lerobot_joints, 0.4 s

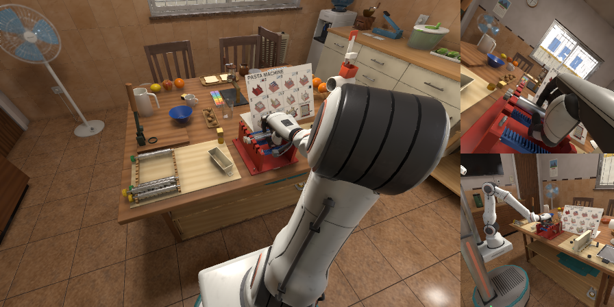R joints 42 7 130 96 50 -149, 596 -224 114, 51 3 -86, 86 4 51, 8, tips 24 46 154, 25 87 156, 9 64 89, -14 61 79, -31 59 72. Torso joints 367. Base. Head -18 46. Camera 18 131 675, 66 -21 -72, -30 -95 0
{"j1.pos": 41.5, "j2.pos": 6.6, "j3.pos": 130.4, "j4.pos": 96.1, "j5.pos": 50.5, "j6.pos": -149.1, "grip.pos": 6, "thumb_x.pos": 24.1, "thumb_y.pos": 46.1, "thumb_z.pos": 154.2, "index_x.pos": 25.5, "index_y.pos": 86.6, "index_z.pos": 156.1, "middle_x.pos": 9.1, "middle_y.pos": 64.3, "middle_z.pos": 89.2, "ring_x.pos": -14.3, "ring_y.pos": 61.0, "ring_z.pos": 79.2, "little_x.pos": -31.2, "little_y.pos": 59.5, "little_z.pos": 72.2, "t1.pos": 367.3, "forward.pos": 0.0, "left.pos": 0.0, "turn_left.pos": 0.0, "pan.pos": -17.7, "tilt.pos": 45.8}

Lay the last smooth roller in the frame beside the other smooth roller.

{"j1.pos": 41.7, "j2.pos": 9.3, "j3.pos": 130.8, "j4.pos": 98.3, "j5.pos": 52.2, "j6.pos": -153.1, "grip.pos": 0, "thumb_x.pos": 25.5, "thumb_y.pos": 56.7, "thumb_z.pos": 150.5, "index_x.pos": 27.1, "index_y.pos": 76.4, "index_z.pos": 151.6, "middle_x.pos": 9.2, "middle_y.pos": 64.4, "middle_z.pos": 89.2, "ring_x.pos": -14.5, "ring_y.pos": 61.4, "ring_z.pos": 78.8, "little_x.pos": -30.7, "little_y.pos": 59.4, "little_z.pos": 72.3, "t1.pos": 367.1, "forward.pos": -0.1, "left.pos": 0.0, "turn_left.pos": 0.0, "pan.pos": -17.6, "tilt.pos": 45.9}
